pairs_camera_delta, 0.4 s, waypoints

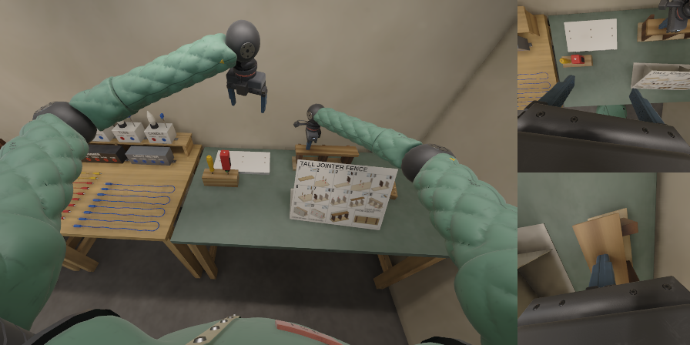R 273 -139 1075, 0 68 73, 7 -73 68, 0. L -37 -236 678, 2 46 89, 94 29 -17, 100. Base. Camera 861, 0 -67 -74

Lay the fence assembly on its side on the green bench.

R: position x=+13 y=-18 z=-22 rotation rx=+0.6 ry=+14.5 rz=+15.7 grip=+43 | L: position x=+0 y=+1 z=-5 rotation rx=+0.2 ry=+0.0 rz=+0.0 | base forward=+1 left=+0 turn_left=+0.0
